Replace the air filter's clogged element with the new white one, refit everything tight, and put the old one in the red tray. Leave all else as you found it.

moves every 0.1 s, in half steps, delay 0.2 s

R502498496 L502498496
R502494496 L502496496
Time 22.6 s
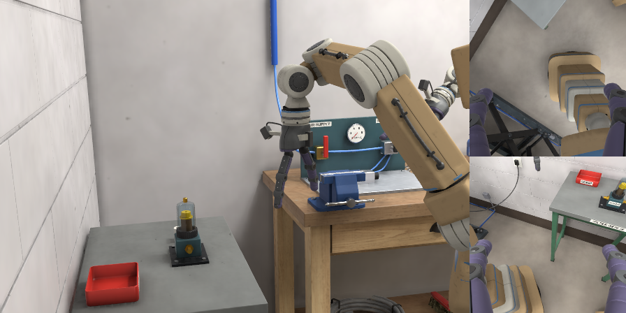C512 R607570605430555455448504585126t500426646i500574647e692565660 L530584538500600500560500580126t500575646i500426647e560520491

R502486496e490492502 L502488496e500490504
R500476496e487484503 L502476496e501478503
R500466496e490472502 L502466496e501468503
R502458496e490464502 L502458496e502462505
R502448496e488458501 L501448498e506456510
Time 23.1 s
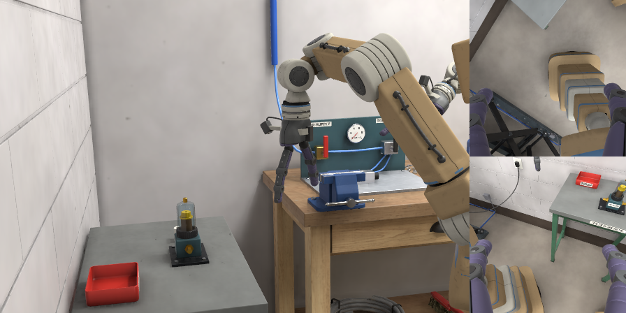C512 R607566605430555454448504585126t500426646i500574647e691563660 L530580538500600500560500580126t500575646i500426647e560517491

R501442498e485454499 L499444497e514454513
R499448497e489456499 L500450496e509458509
R500454496e494460499 L502456496e503460504
R500456496e496462500 L502458496e500460504
R502458496e496462500 L500458496e500460504
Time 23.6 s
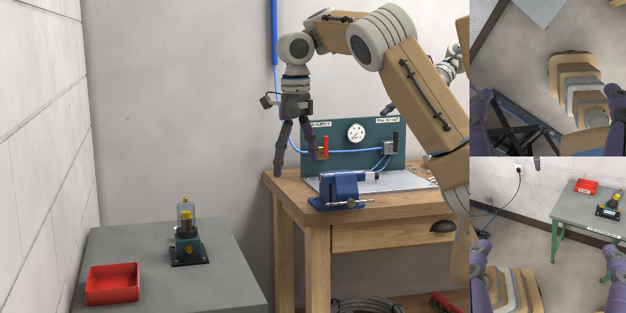C512 R607551605430555454448504585126t500426646i500574647e689549660 L530565538500600500560500580126t500575646i500426647e563502493

R502452496e494458499 L499452497e504458506
R500452496e494458499 L502454496e504458506
R500456496e496460500 L502458496e501460503
R502458496e496462500 L502458496e501460503
R502456496e494460499 L500456496e502460505
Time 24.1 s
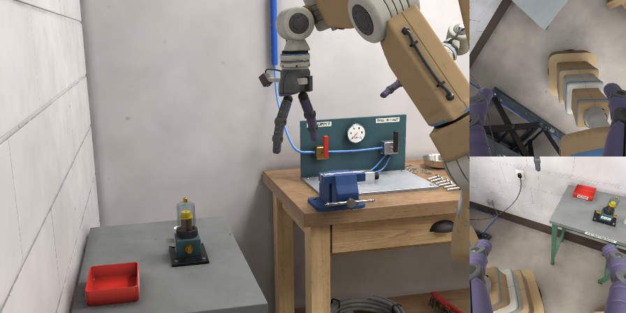C512 R607540605430555454448504585126t500426646i500574647e688539660 L530555538500600500560500580126t500575646i500426647e563492493

R500454496e494460499 L502456496e502458505
R499456497e494460499 L502458496e503460504
R501458498e496462500 L502460496e501462503
R502458496e496462500 L502458496e500460504
R500458496e493462501 L500458496e502460505
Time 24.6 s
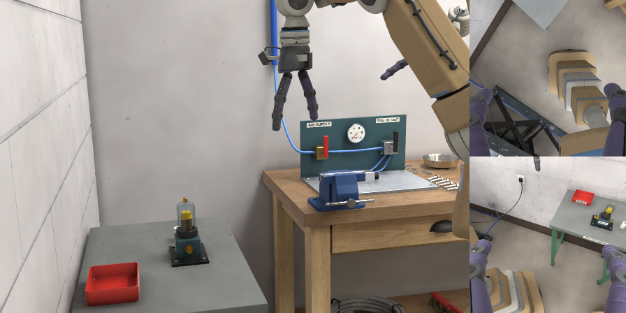C512 R607529605430555454448504585126t500426646i500574647e687528660 L530543538500600500560500580126t500575646i500426647e564481493

R500458496e493462501 L500458496e502460505
R502464496e497466501 L502464496e496462500
R502472496e499474502 L502474496e491466496
R500484496 L500486496e495480497
Le501496503
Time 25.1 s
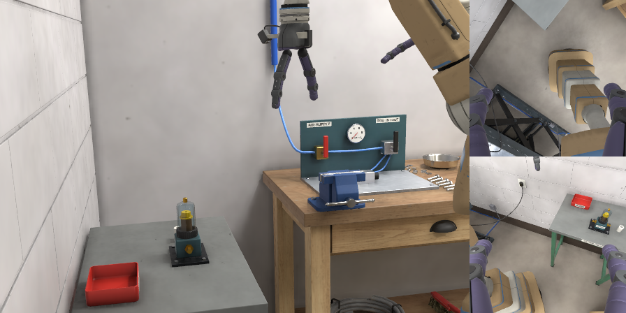C512 R607518605430555455448504585126t500426646i500574647e686517660 L530532538500600500560500580126t500575646i500426647e564467492

R502496496
hold
hold
hold
L502498496 B501500502
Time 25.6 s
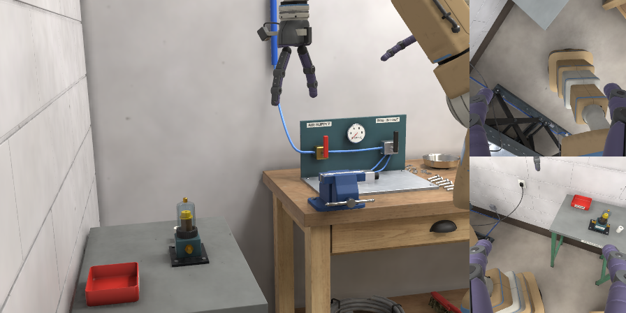C512 R607518605430555455448504585126t500426646i500574647e686516660 L530532538500600500560500580126t500575646i500426647e564466492

B504501509
B509503520
B514504531
B518505540
B522507550
B526508558
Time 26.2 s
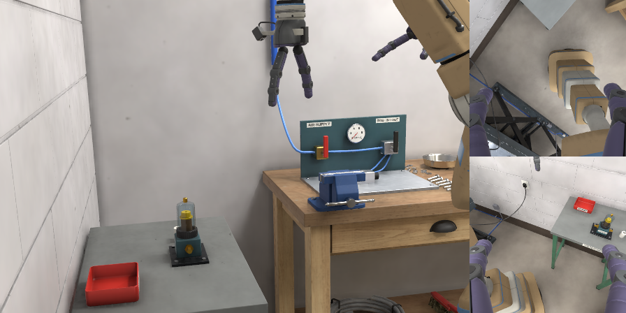C512 R597518604434555450442504581126t500426646i500574647e668516666 L525532531500600500553500585126t500575646i500426647e562467487

B529509565
B531510571
B534511575
B534511576
B535512579
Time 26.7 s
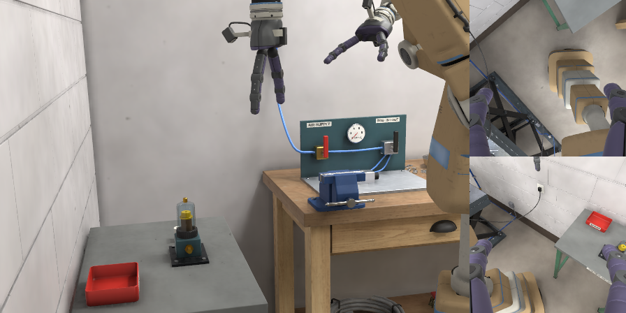C512 R564518594448555435424504565126t500426646i500574647e617516671 L512532507500600500532500595126t500575646i500426647e559466471

B534511577
B533511574
B531510570
B528509563
B526508557
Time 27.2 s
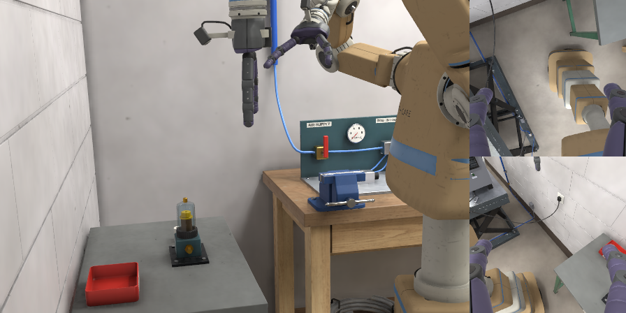C512 R533518575467555423409504542126t500426646i500574647e568516665 L506532477500600500505500600126t500575646i500426647e560466456

B521507547
B518505540
B513504530
B508502518
B504501507
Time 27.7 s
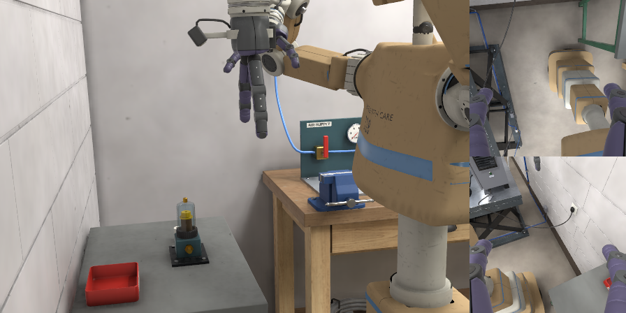C512 R512518553484555418403504522126t500426646i500574647e526516649 L506532452500600500484500599126t500575646i500426647e564466443

hold
hold
hold
hold
hold
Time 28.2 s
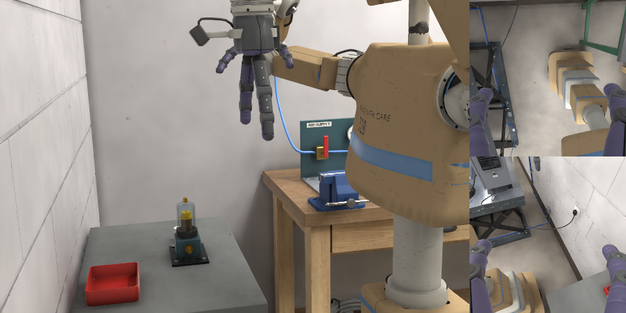C512 R510518551486555418402504520126t500426646i500574647e524516647 L507532450500600500482500598126t500575646i500426647e564466442

hold
hold
hold
R501500498500502496500
R495504496502506487500
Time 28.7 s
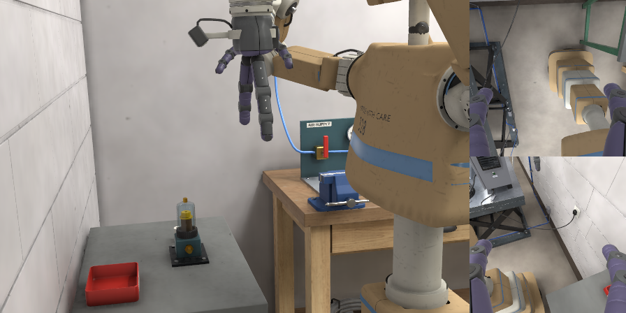C512 R510518551486555418402504520126t500426646i500574647e524516647 L507532450500600500482500598126t500575646i500426647e564466443

R486512493503512477500e493496492
R478522491502520463500e495496493
R469532491504528451500e489498490
R459544493506534443500e488492483
R451558496509544436500e487494485
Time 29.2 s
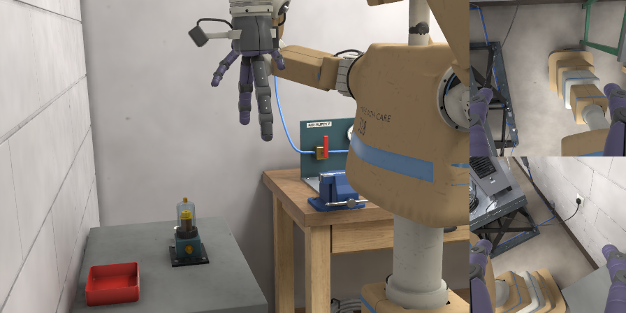C512 R505522550490560420409526532126t500426646i500574647e523516646 L507532450500600500482500598126t500575646i500426647e564466443

R444572501513554428500e485490477
R438584512518562427500e483490476
R435596524523570426500e483490476
R434608539527580426500e485488477
R435614560530586430500e486490478
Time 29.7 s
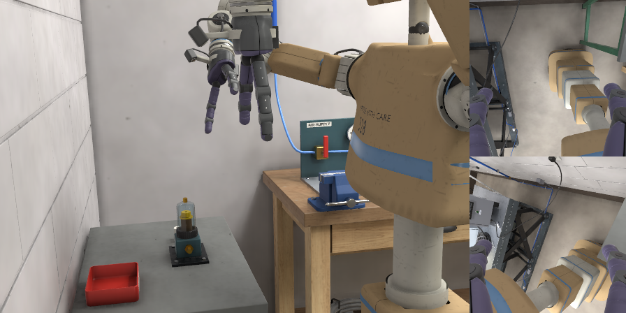C512 R488546553499575434477564573126t500426646i500574647e518513640 L507532449500600500482500598126t500575646i500426647e564466442

R439616579533592438500e489492481
R445610598536592449500e489492481
R453600615539592457500e490486480
R460588627540592464500e490486480
R470570630540588473500e491492482
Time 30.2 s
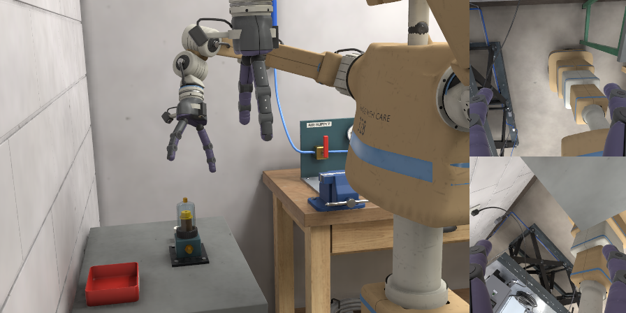C512 R471578577501592460572527564126t500426646i500574647e515511635 L507532449500600500482500598126t500575646i500426647e564466442

R477554629538580481500e493492483
R482536623535570488500e493490483
R489520608530560493500e494492486
R495510587526548497500e495494488
R499504562520534501500e497494492
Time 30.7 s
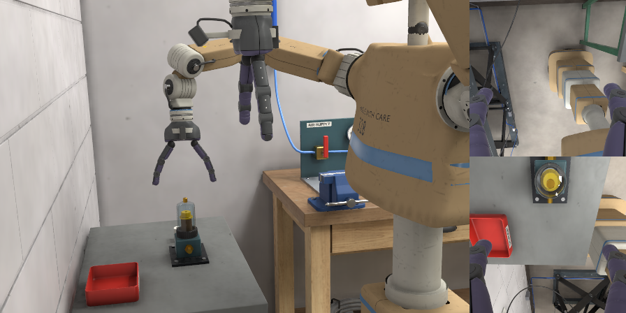C512 R464592612501600490600499503126t500426646i500574647e514509633 L507532450500600500482500598126t500575646i500426647e564466442

R500500536513520502500
R502498514506508501500
R504496502
hold
hold
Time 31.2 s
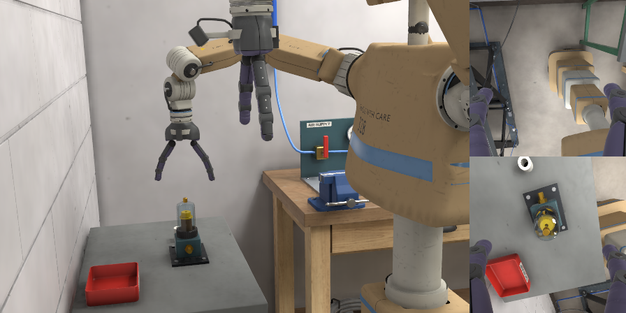C512 R463593622501600500599499485126t500426646i500574647e514508632 L507532450500600500482500598126t500575646i500426647e564466442

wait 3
R506494496
hold
R506494496
hold
hold
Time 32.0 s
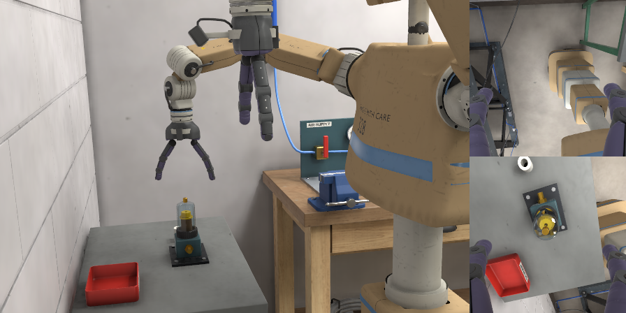C512 R463592621500600500599500486126t500426646i500574647e515507633 L507532450500600500482500598126t500575646i500426647e564466442

R503506499500532500500t500504500i500496500
R503514499500566500500t500512500i500488500
R504518497500586500500t500512500
R504520497500596500500t500510500i500490500
R504522497500600500500t500507500i500490500
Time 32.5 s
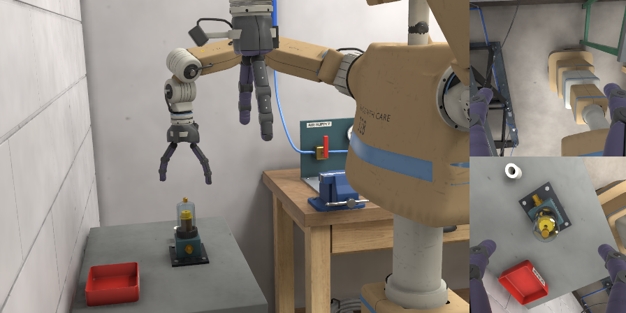C512 R463595621500600500584499446111t500436646i500563647e514511633 L507532450500600500482500598126t500575646i500426647e564466442

R504522497500604500500t500505500i500489500
R503522499500604500500t500505500i500489500e494514495
R503520499500602500500t500506500i500489500e493512492
R504520497500602500500t500507500i500489500e494520495
R504522497500604500500t500508500i500489500e494518495
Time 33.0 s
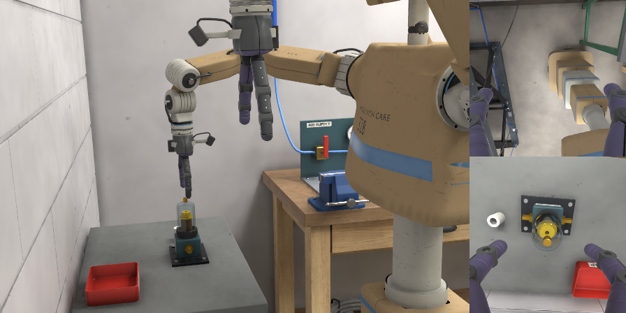C512 R463602621501600500503500400087t500445646i500549647e513516634 L507532450500600500482500598126t500575646i500426647e564466442

R502520496499602502500t500508500i500496500e493516492
R504520497500602500500t500508500i500495500e495524497
R504522500500600500500t500508500e495518493
R503522499500602500500t500507500e494518495
R502520496502604501500t500506499i500485497e492522494
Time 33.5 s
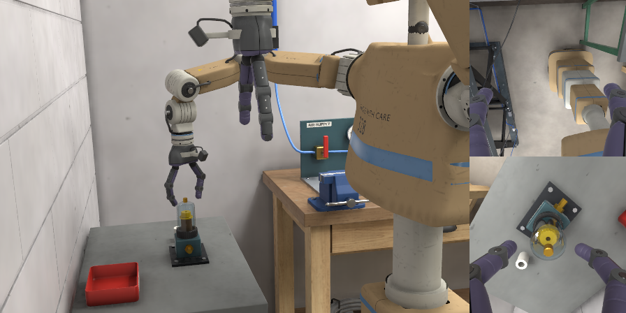C512 R463609621501600500424500435066t500457647i500539647e512521634 L507532449500600500482500598126t500575646i500426647e564466442

R504522497502604501500t500502500i500499500e494522495
R504522497499602502500i500502500e498520495
R504520500499602502500i500505501e497518496
R503520499500602500500
R504520497500600500500i500501500
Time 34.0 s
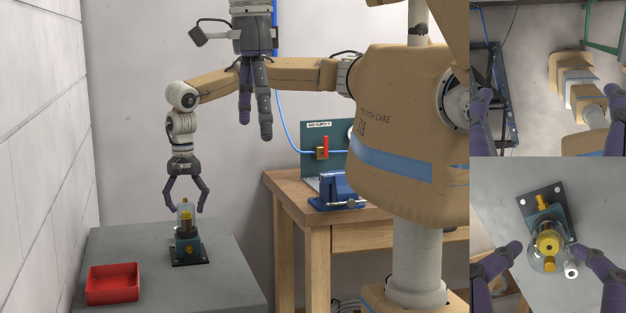C512 R463616621500600500407500537058t500462646i500536647e512527634 L507532450500600500482500598126t500575646i500426647e564466442

R504514497500574500500
R503508499499552502500e499526497
R504506497501542503500e502546496
R504504500500524500500
R507500499
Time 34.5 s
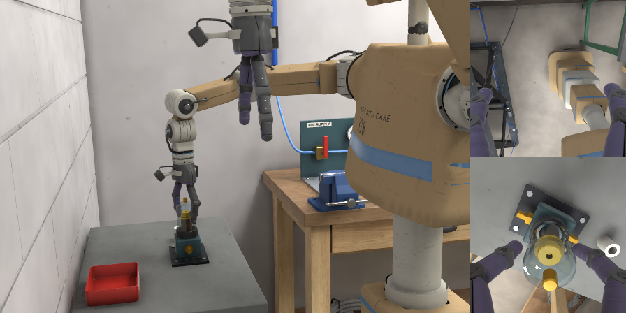C512 R462621621499600500451500587059t500462646i500537647e512535633 L507532450500600500482500598126t500575646i500426647e564466442

L504500497
R504496497502500501500
hold
hold
R501496498500498500500t500505500i500495500
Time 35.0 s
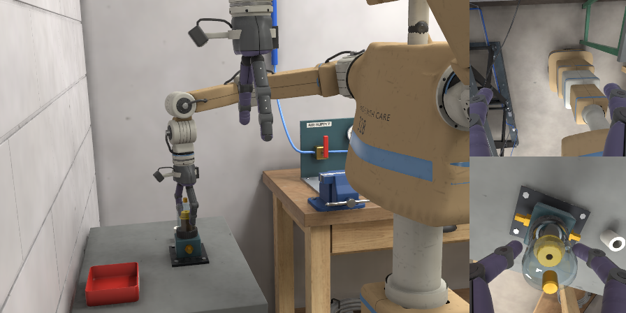C512 R463621621500600500453500589059t500462646i500537647e512537633 L507532449500600500482500598126t500575646i500426647e564466442

R501494498
Rt500506500i500495500
R504496497t500506500i500495500
Rt500506500i500495500
Rt500502499i500498499
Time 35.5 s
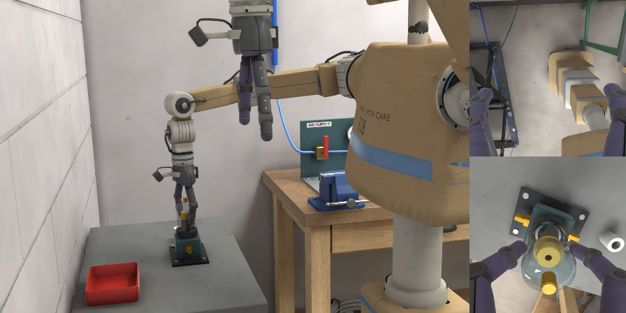C512 R462621621500600500453500588049t500468647i500533647e512536632 L506532450500600500482500598126t500575646i500426647e564466442

Rt500514496i500479494
Rt500527490i500461484
Rt500536484i500450474
R504496497500492500500
R504494497499454502500t500536484i500451474
R504494497499414502500e498482499
R504494497500396500500t500535484i500450474e493468492
R504494497500394500500
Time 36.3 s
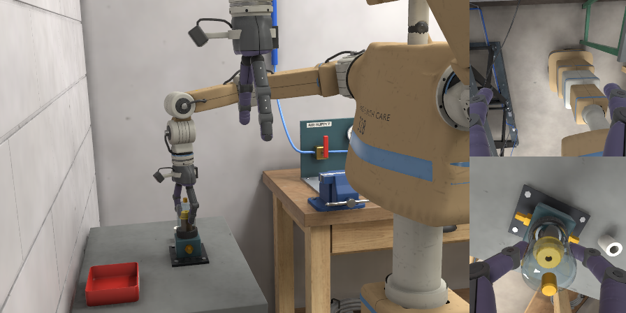C512 R462621621500600500441500580043t500471646i500531646e512536633 L506532450500600500482500598126t500575646i500426647e564466442

R502494496500396500500e495478488
R502494496500394500500
R502494496500396500500
R502494496500394500500
R502494496499394502500
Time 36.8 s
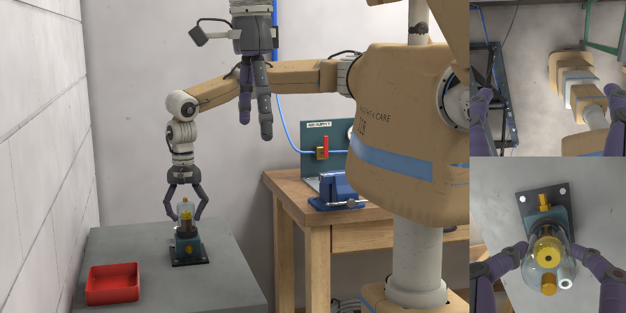C512 R463621621500600500401500485043t500471645i500530646e511529632 L507532450500600500482500598126t500575646i500426647e564466442

R502494496499394502500
R502494496500394500500
R501494494502394501500
R501494494502394501500e494502490
R501494494500394500500
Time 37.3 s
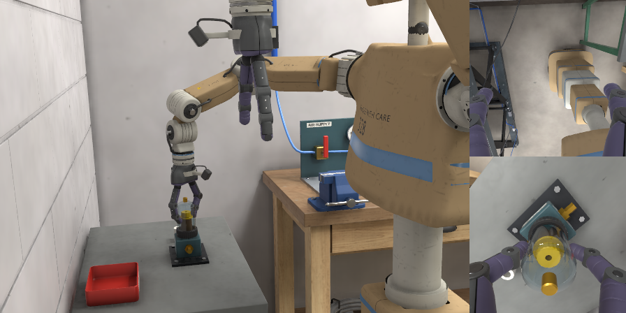C512 R463621621500600500460500408043t500471645i500530646e510525631 L507532450500600500482500598126t500575646i500426647e564466442

R503494495500394500500
R503494495500394500500e495504493
R503494495500396500500
R504494493499398502500e498502495
R504494493499394502500e497504496
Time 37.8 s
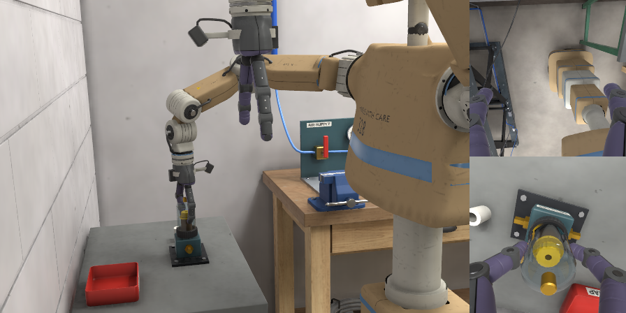C512 R463621621501600500557500417043t500471645i500530646e510525631 L506532450500600500482500598126t500575646i500426647e564467443

R504494493500394500500e495508493
R504494493500396500500
R505494494500396500500e495500493
R505494494499396502500e500504496
R504494495499394502500e500504496
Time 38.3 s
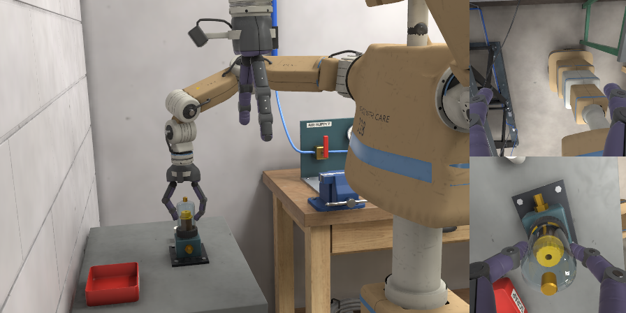C512 R462621621501600500600499503043t500471645i500530646e510525631 L506532450500600500482500598126t500575646i500426647e564466442

R504494495500394500500
R504494495500394500500e495506493
R504494495500394500500
R506494496499396502500e499500497
R504494495499394502500
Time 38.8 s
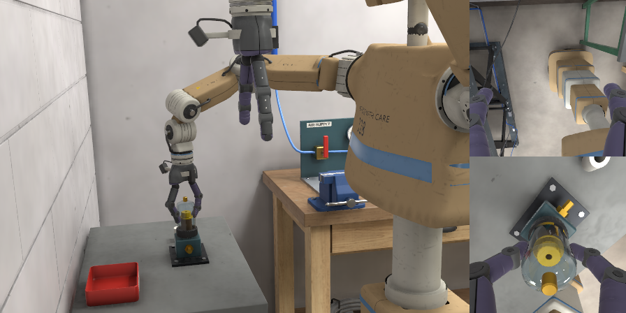C512 R462621621501600500551500586043t500471645i500530646e510525631 L506532449500600500482500598126t500575646i500426647e564467443

R504494497500398500500
R504494497500410500500
R504494497499428502500
R502494496499436502500
R504494497500458500500
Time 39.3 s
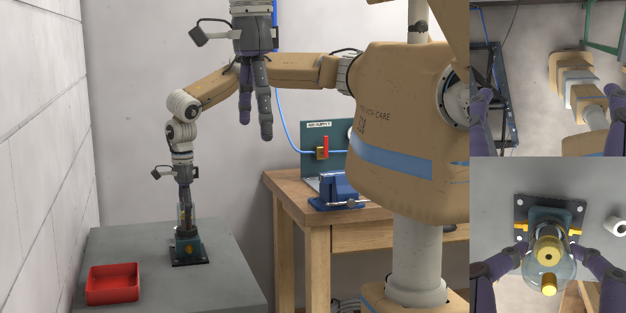C512 R462621621500600500462500593043t500471645i500530646e510522630 L507532449500600500482500598126t500575646i500426647e564466442

R504494497500484500500
hold
hold
R504492497t500530488i500456480
Rt500513497i500480495
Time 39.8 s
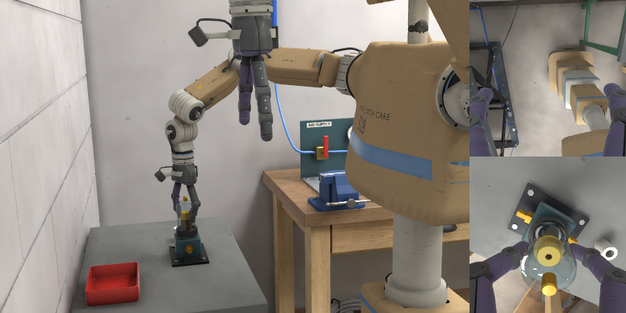C512 R463621621500600500440500580043t500471645i500530646e510519629 L506532450500600500482500598126t500575646i500426647e564466442

Rt500499500i500501500
R504492497500508500500t500497500i500502500
R504494497500546500500t500496500i500504500
R503496499500584500500e500530504
R504498500500602500500
R506498501500606500500t500499500
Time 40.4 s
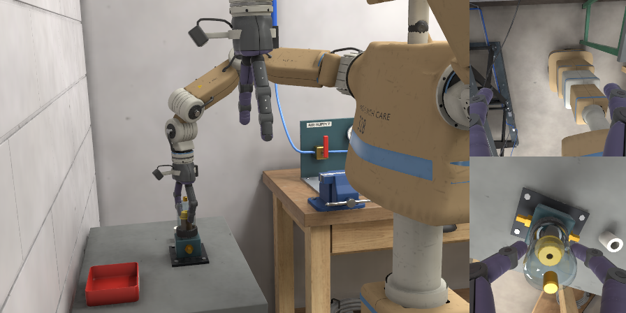C512 R462620620500600500469500595052t500467646i500535647e510521630 L507532449500600500482500598126t500575646i500426647e564466442

R503496499500606500500t500498500
R503496499500606500500
R504496497500604500500t500498500
R505496498501604498500
R505498498501604498500
